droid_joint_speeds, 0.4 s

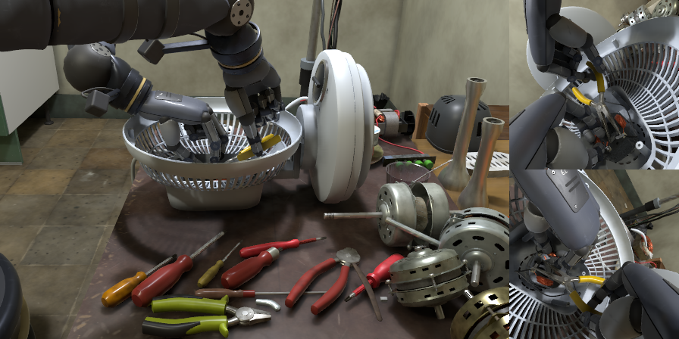R joints 86 6 -91 47 98 -57 -57, 692 10 103, 30 -20 -93, 4 98 -20, 0, tips 17 38 124, 16 57 125, 7 45 63, -10 43 56, -22 42 51. L joints 75 25 -100 100 -164 76 -84, 610 58 49, 32 3 -95, -94 -6 -32, 5, tips 14 -38 122, 24 -57 124, 6 -59 124, -10 -41 61, -21 -41 55. Torso joints 350. Camera 666 -646 396, 3 89 -45, 100 -2 2

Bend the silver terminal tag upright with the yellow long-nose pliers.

[0.08, 0.08, -0.15, 0.23, -0.21, 0.03, 0.60, 1.00, -0.003, -0.003, 0.000, 0.000, 0.000, 0.000, 0.000, 0.000, 0.000, 0.000, 0.000, 0.000, 0.000, 0.000, 0.000, 0.00, 0.00, 0.00, 0.00, 0.00, 0.00, 0.00, 0.97, 0.000, 0.000, 0.000, 0.000, 0.000, 0.000, 0.000, 0.000, 0.000, 0.000, 0.000, 0.000, 0.000, 0.000, 0.000, 0.000]
